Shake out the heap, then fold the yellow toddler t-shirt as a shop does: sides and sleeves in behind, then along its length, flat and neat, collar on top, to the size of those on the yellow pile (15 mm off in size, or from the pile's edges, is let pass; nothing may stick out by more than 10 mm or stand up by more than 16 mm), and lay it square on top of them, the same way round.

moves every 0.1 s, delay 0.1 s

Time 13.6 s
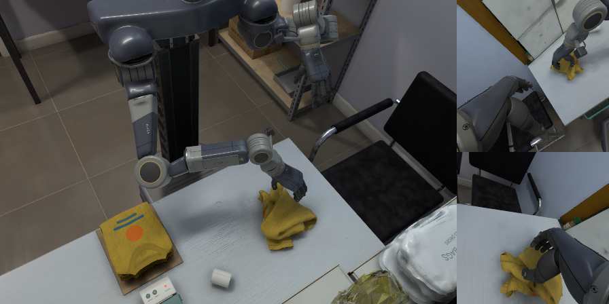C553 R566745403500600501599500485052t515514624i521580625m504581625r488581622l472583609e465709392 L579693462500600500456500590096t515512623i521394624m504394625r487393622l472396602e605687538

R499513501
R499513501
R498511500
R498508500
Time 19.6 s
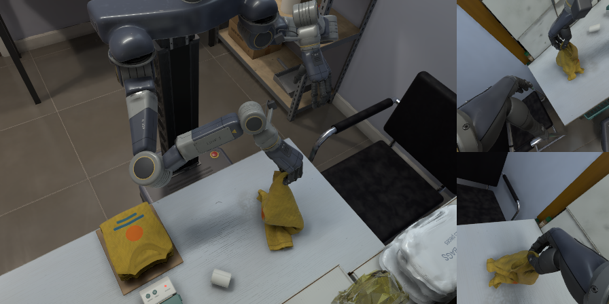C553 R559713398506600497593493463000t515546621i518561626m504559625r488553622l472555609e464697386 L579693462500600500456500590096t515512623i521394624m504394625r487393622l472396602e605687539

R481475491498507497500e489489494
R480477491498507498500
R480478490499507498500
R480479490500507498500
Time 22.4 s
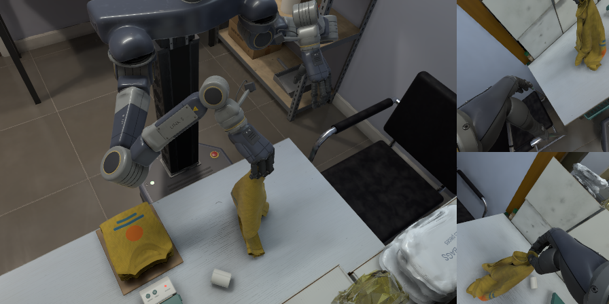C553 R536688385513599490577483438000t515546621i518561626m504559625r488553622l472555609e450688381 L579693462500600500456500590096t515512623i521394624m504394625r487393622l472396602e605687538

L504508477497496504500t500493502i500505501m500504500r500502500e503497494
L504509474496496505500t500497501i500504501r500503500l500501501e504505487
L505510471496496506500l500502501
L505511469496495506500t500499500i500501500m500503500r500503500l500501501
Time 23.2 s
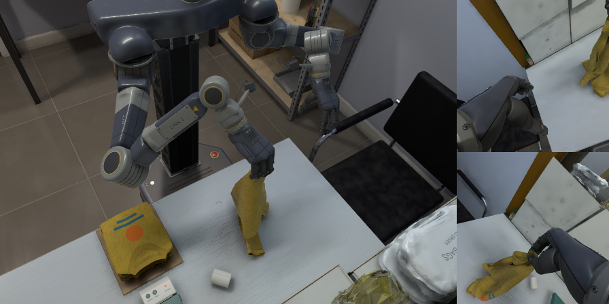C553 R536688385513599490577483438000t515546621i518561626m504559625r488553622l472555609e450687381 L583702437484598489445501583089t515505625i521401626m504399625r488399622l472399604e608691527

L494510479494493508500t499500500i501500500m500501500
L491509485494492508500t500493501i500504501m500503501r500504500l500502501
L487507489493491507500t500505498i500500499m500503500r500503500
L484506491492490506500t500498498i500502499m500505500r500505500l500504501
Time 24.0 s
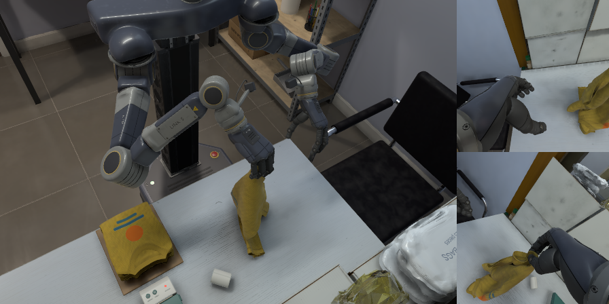C553 R536688385513599490577483438000t515546621i518561626m504559625r488553622l472555609e450687381 L573709422470588462424502565076t515499624i521408625m504407625r488410621l472409608e604705517

L478504492492489505500t500496500i500505500m500505500r500504500
L478504492492490505500t500496500i500505500m500505500r500505500l500505500
L479505492492490506500t500496500i500505500m500505500r500504500
L479505492493490506500t500496500i500505500m500505500r500505500l500504500
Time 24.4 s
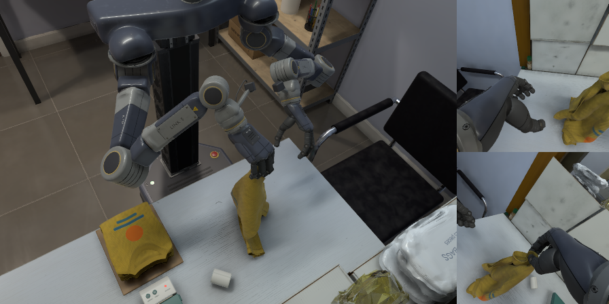C553 R536688385513599490577483438000t515546621i518561626m504559625r488553622l472555609e450688381 L563711418471579446414503552063t515493624i521415625m504414625r488416621l472415609e600712509

L480505492493490505500t500496500i500505500m500505500l500503500e488513478
L482506491493490505500t500496500i500505500m500505500r500503500e487512480
L484507491493491504500t500496500i500503500e486512482
L485507491494491502500t500496500i500502500
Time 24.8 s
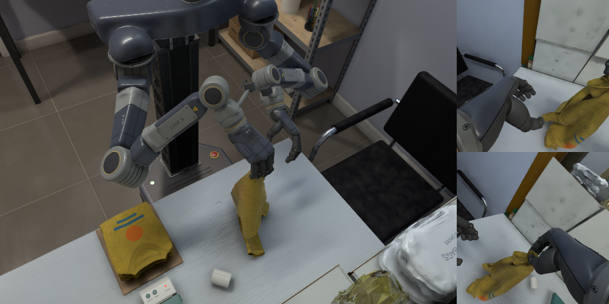C553 R536688385513599490577483438000t515546621i518561626m504559625r488553622l472555609e450687381 L555714413473570434407500538052t515488624i521421625m504420626r488421622l472419609e594718500

L488508490494491502500t500489499i500506499m500503499
L489509489494492502500t500498500i500501500m500501500
L490508489495493501500t500502500i500498500m500499500
L491508490496493501500m500499500
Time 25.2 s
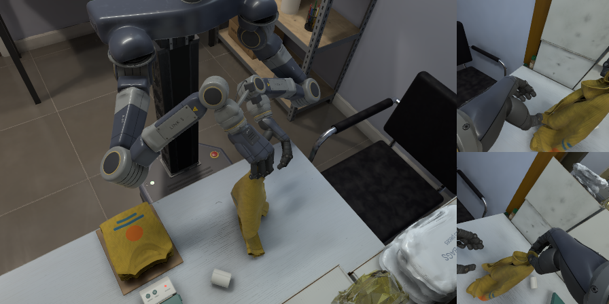C553 R536688385513599490577483438000t515546621i518561626m504559625r488553622l472555609e450687381 L549717408480563425403500525040t515480624i521425625m504424625r488421622l472419609e588724492

L493507491496494501500
L494506492496495501500e493502491
hold
L499501500
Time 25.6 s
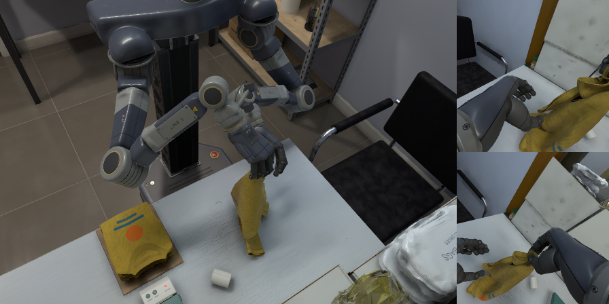C553 R536688385513599490577483438000t515546621i518561626m504559625r488553622l472555609e450687381 L547720403487558419401500516047t515484624i521422625m504423625r488421622l472419609e583726487

hold
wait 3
L499499501
L499498502
hold
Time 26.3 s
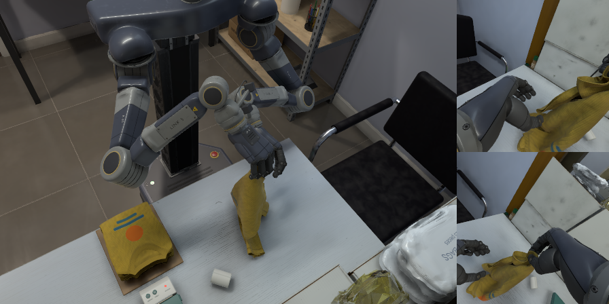C553 R536688385513599490577483438000t515546621i518561626m504559625r488553622l472555609e450687381 L546720403487557419401500515047t515484624i521422625m504423625r488421622l472419609e583726487

hold
L500500501
hold
L500501499i500501500l500501500
L499504496
L498506493t500499500r500501500
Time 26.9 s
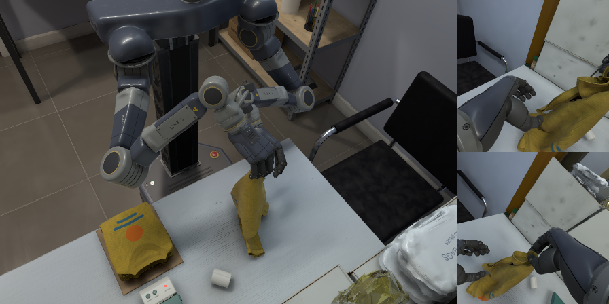C553 R536688385513599490577483438000t515546621i518561626m504559625r488553622l472555609e450687381 L546721403487557419401500515047t515484624i521422625m504423625r488421622l472419609e583726487

L498508490
L499509488t500497500i500501500r500501500l500501500
L499509488500499499500t500493499i500504500m500502500
L499508490t500498500i500501500m500501500r500501500
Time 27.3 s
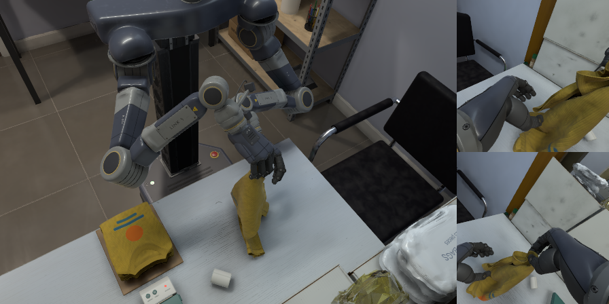C553 R536688385513599490577483438000t515546621i518561626m504559625r488553622l472555609e450687381 L546724398487557419401500515045t515483624i521423625m504423625r488422622l472420609e582726486

L499507492t500502500
L499505495
hold
hold
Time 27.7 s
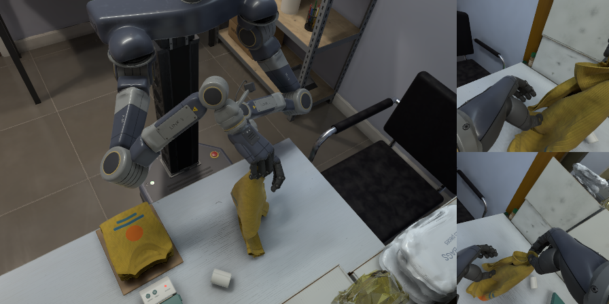C553 R536688385513599490577483438000t515546621i518561626m504559625r488553622l472555609e450687381 L546728394488558419401500514043t515482624i521424625m504424625r488423622l472421609e581727484

L500499501
hold
Lt500498500i500501500r500503500l500503500
Lt501490499i500505500m500502500
Lt500497500i500501500m500501500
Lt501489498i500506499m500504499
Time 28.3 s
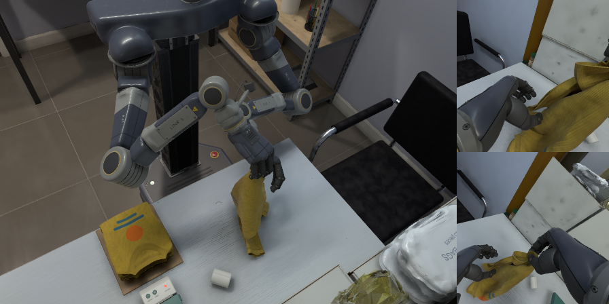C553 R536688385513599490577483438000t515546621i518561626m504559625r488553622l472555609e450687381 L546728394488558419401500514036t516477624i521427625m504425625r488426622l472424609e581727484

Lt499503500i500499500m500501500r500503500l500503500
Lt500494499i500504500m500502500
Lt499503502i500500501m500502501
Lt500497500i500502500m500501500
Lt501489497i500507498m500504499
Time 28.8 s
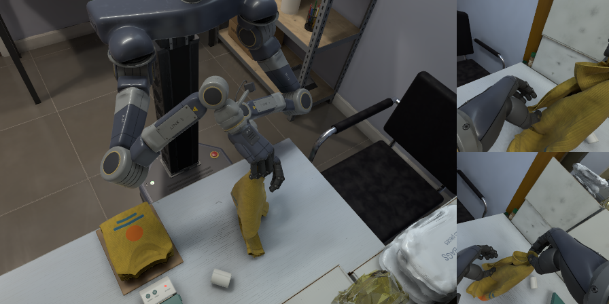C553 R536688385513599490577483438000t515546621i518561626m504559625r488553622l472555609e450687381 L546728394488558419401500514030t515474624i521430625m504427625r488429622l472426609e581727484

Lt500503500i500499500m500501500
Lt500503501i500499500m500499500r500506500l500506500
Lt500499500i500501500m499500500
Lt500501500i500501500
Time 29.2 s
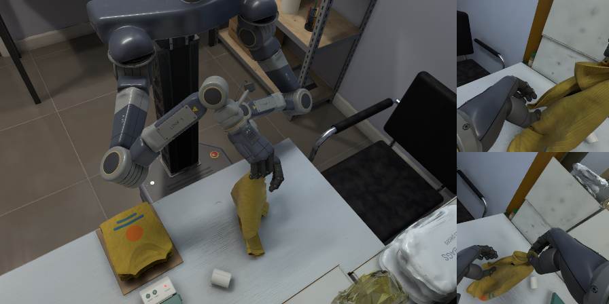C553 R536688385513599490577483438000t515546621i518561626m504559625r488553622l472555609e450687381 L546728394488558419401500514028t515473624i521431625m504429625r488430622l472428609e581727484

Lt500493499i500504500m500503500
Lt501488497i500506499m501504499l500501500
Lt499503501i500499501m500502501r500497500l500497500
Lt499505502i500498501m500499501r500502500l500503500
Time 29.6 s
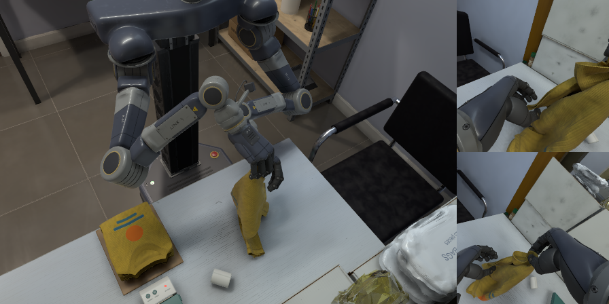C553 R536688385513599490577483438000t515546621i518561626m504559625r488553622l472555609e450687381 L546728394488558419401500514017t516466622i521436625m504432624r488435622l472432609e581727484

Lt500500501i500501500m500501500r500504500
Lt500501500i500501500m500501500
Lt500502500m500503500r500498500l501498500
Lt500501500i500502500m500504500r499500500l501500500
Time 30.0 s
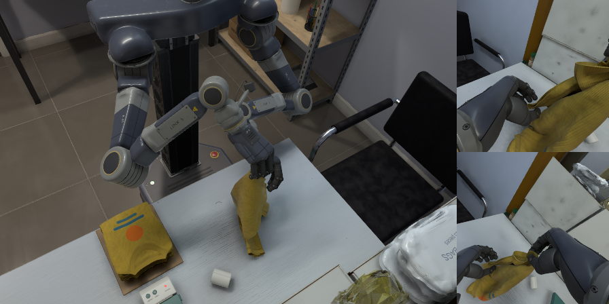C553 R536688385513599490577483438000t515546621i518561626m504559625r488553622l472555609e450687381 L546728394488558419401500514019t515468624i521436625m504433625r488437622l472435609e581727484

Li500501500m500499500r500502500l500502500
Lt501490498i500505499m500501499r500501500l500501500
Lt500499500i500501500m500501500
Lt501492498i500505499m500504500r500503500l500503500
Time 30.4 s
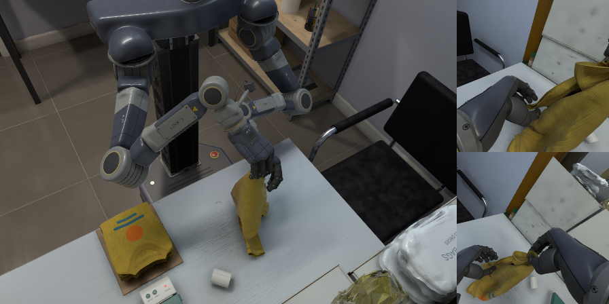C553 R536688385513599490577483438000t515546621i518561626m504559625r488553622l472555609e450687381 L546728394488558419401500514016t515467623i521437625m504434625r488438622l472436609e581727484

Lt499503501i500499500m500499500r500502500l500502500
Lt500496499i500503499m500500499r500503500l500503500
Lt500492498i500505499m500502499r500502500l500502500
Lt502483494i499509497m500505499
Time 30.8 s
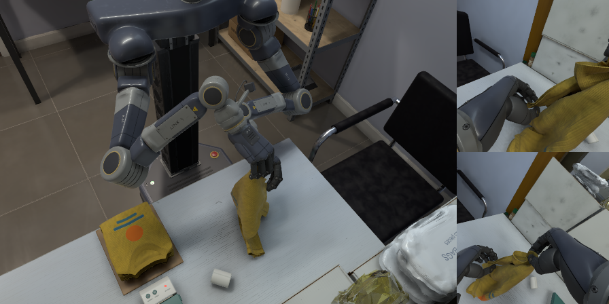C553 R536688385513599490577483438000t515546621i518561626m504559625r488553622l472555609e450687381 L546728394488558419401500514012t515464623i521440624m504436624r488440622l472438609e581727484

Lt503479491i499511496m500506498
Lt503479490i499512495m500506498r500502500l500502500
Lt503479489i500514495m500506498
Lt503479489r500502500l500502500
